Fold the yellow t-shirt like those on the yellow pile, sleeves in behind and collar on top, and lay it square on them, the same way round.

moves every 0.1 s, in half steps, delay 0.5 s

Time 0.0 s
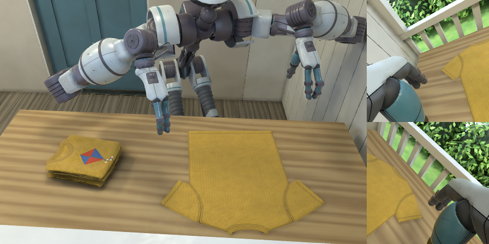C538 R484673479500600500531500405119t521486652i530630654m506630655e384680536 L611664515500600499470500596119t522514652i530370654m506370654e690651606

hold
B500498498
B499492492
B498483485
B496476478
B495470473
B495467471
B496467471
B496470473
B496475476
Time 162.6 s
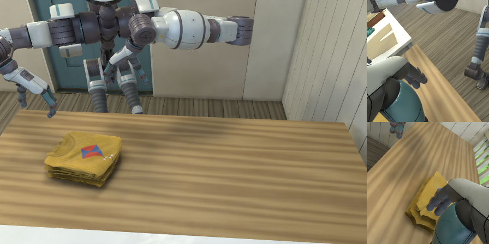C538 R369681505483599504596517479094t521501653i530615655m506615655e258652561 L447677542514599497597486479119t522514652i530370653m506370655e562642585

R497492499
hold
hold
hold
hold
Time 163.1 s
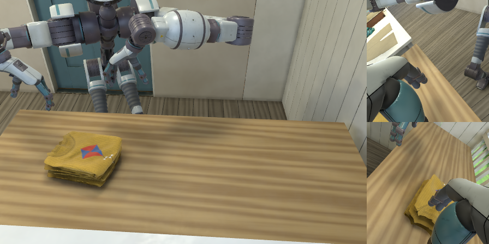C538 R366673505483599504596517479119t521487652i530629654m505630655e258651561 L447677542514599497597486479119t522514652i530370653m506370655e562642585

hold
hold
hold
hold
hold
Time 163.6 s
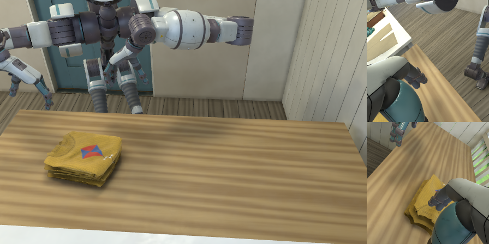C538 R366672505483598504596517479119t521486652i530628654m505630655e258651561 L447677542514599497597486479119t522514652i530370653m506370655e562642585

hold
hold
hold
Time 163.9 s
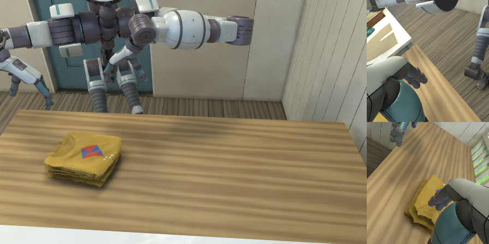C538 R366672505483598504596517479119t521486652i530628654m505630655e258651561 L447677542514599497597486479119t522514652i530370653m506370655e562642585

hold
hold
hold
hold
hold
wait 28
done
